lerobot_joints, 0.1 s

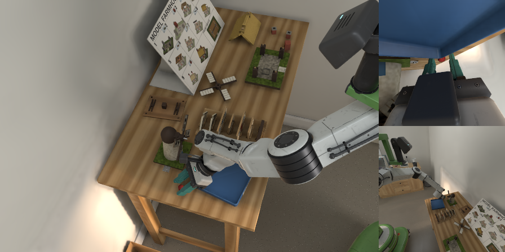R joints -70 78 128 73 -28 -46 73, 785 427 841, 39 58 -72, -83 55 0, 36. Torso joints 558. Camera 346 726 1983, 42 -36 -83, -74 -67 -8
{"j1.pos": -69.6, "j2.pos": 77.6, "j3.pos": 127.9, "j4.pos": 72.8, "j5.pos": -28.0, "j6.pos": -46.4, "j7.pos": 73.3, "grip.pos": 38, "t1.pos": 558.0}

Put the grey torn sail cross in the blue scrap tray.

{"j1.pos": -70.3, "j2.pos": 79.2, "j3.pos": 127.7, "j4.pos": 75.2, "j5.pos": -28.8, "j6.pos": -47.5, "j7.pos": 73.4, "grip.pos": 38, "t1.pos": 558.2}
